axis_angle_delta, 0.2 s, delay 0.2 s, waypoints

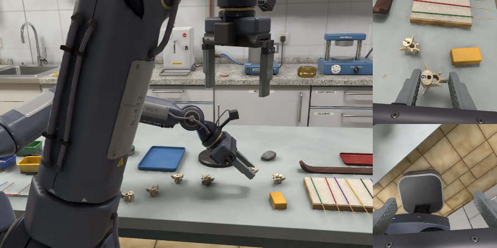R 443 -184 365, 0 0 -100, 0 -100 0, 110. L 684 -69 64, 41 -60 -68, -83 -56 0, 39. Camera -86 -553 506, 69 65 -32, 68 -74 -3

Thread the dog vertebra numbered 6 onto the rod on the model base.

right position: 0.0 0.1 0.0; rotation: -0.33 -0.94 0.09 0.1
left position: 0.7 3.2 3.6; rotation: 0.00 0.01 1.00 8.5; gripper: 2.9
